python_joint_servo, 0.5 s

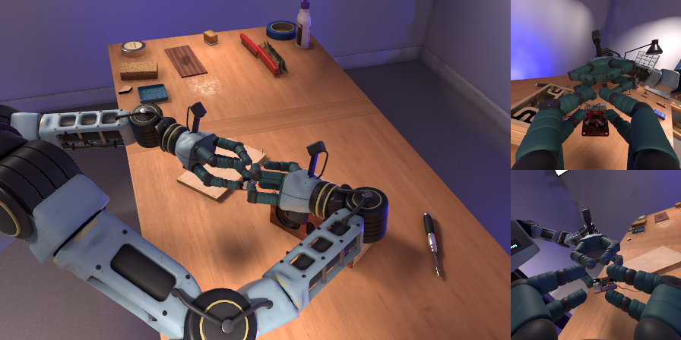R joints 0 54 13 80 -44 99 -152, 413 -352 195, 12 99 -11, 89 -16 -43, 23, tips 19 -19 109, 19 20 109, -19 19 109, -19 -20 109. L joints 46 -13 -63 60 -67 36 -155, 421 -325 184, -8 -99 -7, -97 6 23, 5, tips 19 11 129, 19 -10 129, -19 -23 132, -19 22 132. Torso joints 736. Camera -202 -676 779, 68 35 -64, 47 -88 2
right.servo_j([-0.003, 0.938, 0.229, 1.388, -0.763, 1.734, -2.646])
right.gripper.move(0.023)
right.move_thumb(0.019, -0.019, 0.109)
right.move_index(0.019, 0.020, 0.109)
right.move_middle(-0.019, 0.019, 0.109)
right.move_ring(-0.019, -0.020, 0.109)
left.servo_j([0.808, -0.225, -1.092, 1.045, -1.172, 0.627, -2.698])
left.gripper.move(0.005)
left.move_thumb(0.019, 0.011, 0.129)
left.move_index(0.019, -0.010, 0.129)
left.move_middle(-0.019, -0.023, 0.132)
left.move_ring(-0.019, 0.022, 0.132)
torso.move(0.736)

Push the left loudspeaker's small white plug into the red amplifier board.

right.servo_j([-0.216, 0.983, 0.335, 1.506, -0.720, 1.549, -2.284])
right.move_ring(-0.019, -0.019, 0.109)
left.move_middle(-0.019, -0.009, 0.128)
left.move_ring(-0.019, 0.008, 0.128)
